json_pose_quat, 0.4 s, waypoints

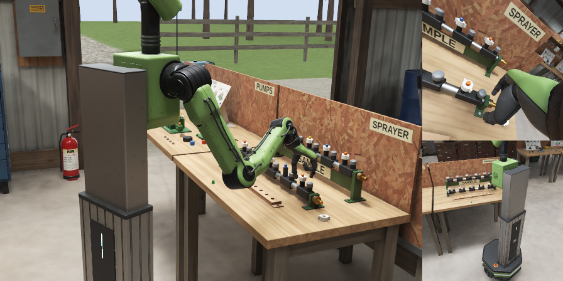R 525 -325 131, 0 0 -100, 81 -59 0, 29, tips 15 17 124, 15 77 125, 6 44 74, -10 41 66. Base. Camera -1004 -1249 743, 71 65 -27, 68 -73 2
{"arm": {"position": [0.525, -0.325, 0.131], "rotation": [0.000, -0.892, -0.452, 0.000], "gripper": 0.029, "thumb": [0.015, 0.017, 0.124], "index": [0.015, 0.077, 0.125], "middle": [0.006, 0.044, 0.074], "ring": [-0.010, 0.041, 0.066]}, "base": [0.000, 0.000, 0.000]}

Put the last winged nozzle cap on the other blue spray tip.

{"arm": {"position": [0.495, -0.395, 0.095], "rotation": [0.002, -0.946, -0.323, -0.001], "gripper": 0.025, "thumb": [0.015, 0.018, 0.124], "index": [0.015, 0.074, 0.125], "middle": [0.006, 0.043, 0.074], "ring": [-0.010, 0.040, 0.066]}}
